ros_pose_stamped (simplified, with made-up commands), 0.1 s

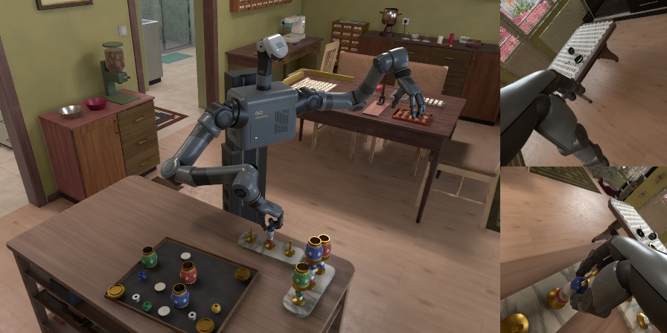R 471 -205 112, 0 0 -100, 46 89 0, 14, tips 17 25 123, 25 68 125, 6 44 74, -13 40 66. L 422 462 445, 0 0 -100, -100 0 0, 96, tips 17 13 122, 29 -106 123, 6 -107 125, -18 -107 121. Camera 1442 -857 1020, -76 43 -49, 49 87 2
right_pose: {position: {x: 0.4714, y: -0.2050, z: 0.1122}, orientation: {x: -0.239, y: -0.971, z: -0.002, w: 0.000}}
right_gripper: {position: 0.0139}
right_thumb: {thumb_x: 0.0167, thumb_y: 0.0254, thumb_z: 0.1235}
right_index: {index_x: 0.0254, index_y: 0.0675, index_z: 0.1253}
right_middle: {middle_x: 0.0056, middle_y: 0.0440, middle_z: 0.0744}
right_ring: {ring_x: -0.0131, ring_y: 0.0404, ring_z: 0.0663}
left_pose: {position: {x: 0.4223, y: 0.4620, z: 0.4449}, orientation: {x: 0.707, y: -0.707, z: 0.000, w: 0.000}}
left_gripper: {position: 0.0960}
left_thumb: {thumb_x: 0.0168, thumb_y: 0.0126, thumb_z: 0.1220}
left_index: {index_x: 0.0291, index_y: -0.1060, index_z: 0.1235}
left_middle: {middle_x: 0.0056, middle_y: -0.1069, middle_z: 0.1246}
left_ring: {ring_x: -0.0180, ring_y: -0.1070, ring_z: 0.1210}

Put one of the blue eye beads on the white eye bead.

right_pose: {position: {x: 0.4725, y: -0.2048, z: 0.1121}, orientation: {x: -0.239, y: -0.971, z: -0.002, w: 0.000}}
right_gripper: {position: 0.0080}
right_thumb: {thumb_x: 0.0167, thumb_y: 0.0294, thumb_z: 0.1235}
right_index: {index_x: 0.0244, index_y: 0.0615, index_z: 0.1253}
right_middle: {middle_x: 0.0056, middle_y: 0.0442, middle_z: 0.0747}
right_ring: {ring_x: -0.0134, ring_y: 0.0404, ring_z: 0.0666}
left_pose: {position: {x: 0.4224, y: 0.4621, z: 0.4448}, orientation: {x: 0.707, y: -0.707, z: 0.000, w: 0.000}}
